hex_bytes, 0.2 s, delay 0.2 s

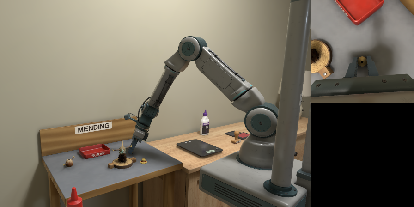R -115 443 1127, -42 91 1, 0 -1 100, 22. Base. Camera 462, 0 18 98, 100 -1 0

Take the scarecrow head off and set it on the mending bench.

7FD7FC7FF7FE8077FFD51800800800
